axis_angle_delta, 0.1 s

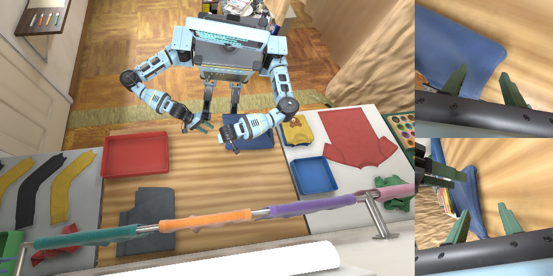R 447 -61 839, 13 83 -55, 16 -56 -81, 51. L 500 65 843, -31 14 -94, 26 -94 -22, 59. Base. Camera 982 -28 1835, -43 -3 -90, -11 99 2

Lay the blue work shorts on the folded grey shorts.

right position: 0.0 0.0 0.0
left position: 0.0 0.1 -1.5
base: 0.0 0.0 0.0
